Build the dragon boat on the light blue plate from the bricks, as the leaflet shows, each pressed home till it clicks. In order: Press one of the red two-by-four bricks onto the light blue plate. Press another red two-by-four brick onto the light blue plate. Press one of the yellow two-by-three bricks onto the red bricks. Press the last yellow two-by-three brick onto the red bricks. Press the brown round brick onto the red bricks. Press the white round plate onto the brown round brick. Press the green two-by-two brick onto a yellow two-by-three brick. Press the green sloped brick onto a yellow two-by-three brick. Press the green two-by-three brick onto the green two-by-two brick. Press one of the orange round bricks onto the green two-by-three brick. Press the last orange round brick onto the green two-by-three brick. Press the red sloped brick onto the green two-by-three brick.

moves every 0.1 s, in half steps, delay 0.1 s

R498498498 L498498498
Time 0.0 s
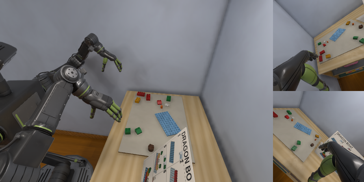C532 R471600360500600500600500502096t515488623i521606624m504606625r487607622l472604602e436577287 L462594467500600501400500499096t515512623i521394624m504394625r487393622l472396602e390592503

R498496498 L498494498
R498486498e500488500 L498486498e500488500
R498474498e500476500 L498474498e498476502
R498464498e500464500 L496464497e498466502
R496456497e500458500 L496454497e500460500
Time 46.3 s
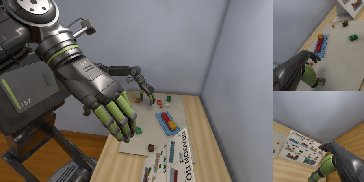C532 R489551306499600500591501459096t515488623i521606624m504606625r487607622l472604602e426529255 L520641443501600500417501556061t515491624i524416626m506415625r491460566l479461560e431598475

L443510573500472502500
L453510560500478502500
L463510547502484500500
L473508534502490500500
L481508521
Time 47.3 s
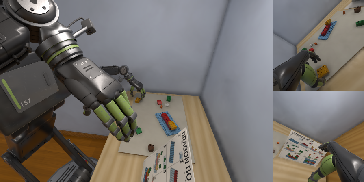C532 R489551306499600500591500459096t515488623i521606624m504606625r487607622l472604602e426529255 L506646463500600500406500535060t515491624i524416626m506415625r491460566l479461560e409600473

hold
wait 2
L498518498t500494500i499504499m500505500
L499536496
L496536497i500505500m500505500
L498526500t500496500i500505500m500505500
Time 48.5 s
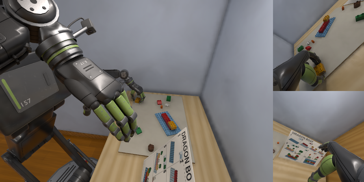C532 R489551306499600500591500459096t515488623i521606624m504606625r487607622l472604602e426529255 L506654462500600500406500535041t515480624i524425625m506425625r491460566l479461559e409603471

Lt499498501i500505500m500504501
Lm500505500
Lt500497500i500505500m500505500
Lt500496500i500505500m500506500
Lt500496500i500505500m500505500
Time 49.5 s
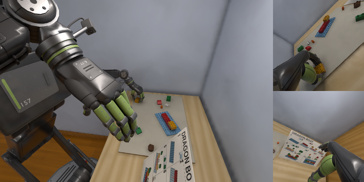C532 R489551306499600500591500459096t515488623i521606624m504606625r487607622l472604602e426529255 L506654462500600500406500535026t515474624i524433625m507433625r490460564l479461558e409603471

L505480491r500500497
L517466480500496500500r500500497l500500498
L540464459500486500500r500500497l500500498
L560472436500478500500
L574478424500472500500r500499498l500499498
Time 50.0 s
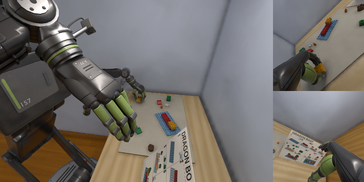C532 R489551306500600500591500459096t515488623i521606624m504606625r487607622l472604602e426529255 L510649458500600500405500530026t515474624i524433625m506433625r491460559l479460554e413603472

L579482419502466500500e589542456
L581482417500462500500e596544441
L579482419500462500500r499499499l500499499e597538433
L574482422500464500500
L567484427500468500500
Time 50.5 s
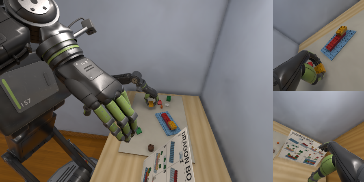C532 R489551306499600500591500459096t515488623i521606624m504606625r487607622l472604602e426529255 L532645437500600500400500499026t515474624i524433625m506433625r490459557l479459552e437613459

L558486436500476498500t502470489r500499499l500499499
L550488447500482498500
L538494459500486500500
L527502468500490500500
L515508480
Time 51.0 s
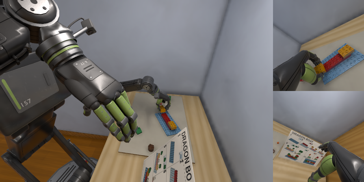C532 R489551306499600500591501459096t515488623i521606624m504606625r487607622l472604602e426529255 L547642421500600500403500477026t515474624i524433625m506433625r490458556l478458551e455616443

L505508491
L500506498500500498500
hold
hold
hold
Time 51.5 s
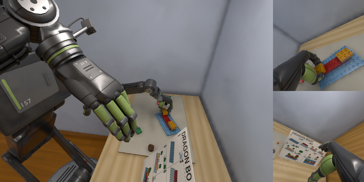C532 R489551306499600500591500459096t515488623i521606624m504606625r487607622l472604602e426529255 L550645418500600500403500475026t515474624i524433625m506433625r490458556l478458551e457617439

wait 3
L498502498500498500500
L500506498500494500500
L500506498
L498504498
L498504500
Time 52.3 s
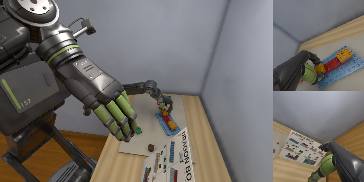C532 R489551306499600500591501459096t515488623i521606624m504606625r487607622l472604602e426529255 L550646418500600500404500472026t515474624i524433625m506433625r490458556l478458551e457617438

L496506499
L496512501
L494518501
L494524501
L493528503
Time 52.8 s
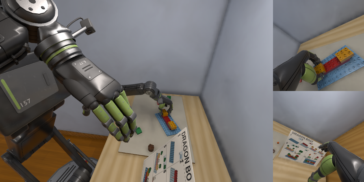C532 R489551306500600500591500459096t515488623i521606624m504606625r487607622l472604602e426529255 L550647418501600500404501473026t515474624i524434625m506433625r490458556l478458551e457617438

L492524503
hold
hold
L496512501t502477493i499512497m499511496r500499500
L498500500t501492498i500504499m500504499
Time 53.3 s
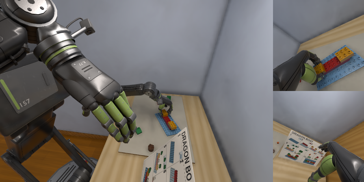C532 R489551306500600500591500459096t515488623i521606624m504606625r487607622l472604602e426529255 L550648418502600500404502473026t515474624i524434625m506433625r490458556l478458551e456618438

L498498500t500501500i500499500m500499500r500501500
L496492499t500503500i500497500m500497500r500501500
L494472497t500504500i500495500m500495500
L491452491500502500500t500508500i500490500m500491500r500501504l501502502
L480448459500508500500t500506500i500493500m500493500l501503504
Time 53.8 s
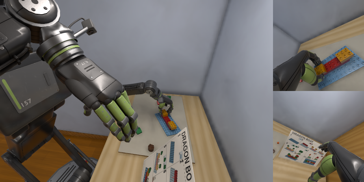C532 R489552306499600500591501459096t515488623i521606624m504606625r487607622l472604602e426529255 L550644418500600500404500473035t515479624i524429625m506429625r490458556l478458551e457617438

L462462426500514500500t500503500m500496500r500501507l500501504
L452484402500522500500l500501502
L447502393502528500500r500500504l500500502
L443512389500530500500
L445514391500532500500r500500502l500500502
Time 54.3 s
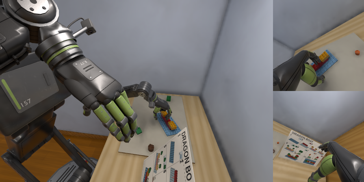C532 R489551306499600500591501459096t515488623i521606624m504606625r487607622l472604602e426529255 L539639395500600501400500491045t514483624i524423625m506423625r490460564l478460556e456619433

L449512395500532500500
L451510404498528500500l500500502e496508471
L458508415498522500500e498506473
L464508428500516500500
L472508445500512500500l501500501
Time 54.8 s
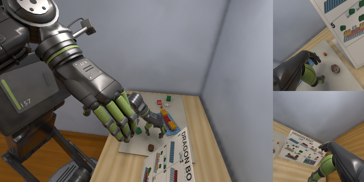C532 R489551306499600500591501459096t515488623i521606624m504606625r487607622l472604602e426529255 L527643369501600500401501516045t515483624i524423625m506423625r490460566l478460559e453623425

L478508458498508502500
L485508476498506502500l500501501
L490508486500504500500
L495506495
L498502498
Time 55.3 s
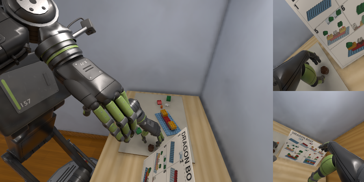C532 R489551306499600500591501459096t515488623i521606624m504606625r487607622l472604602e426529255 L523646361500600500402500522045t515483624i524423625m506423625r490460566l478461560e452624420

L500500500
hold
L498498502
L498498502
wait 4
L500500502
hold
L498498502
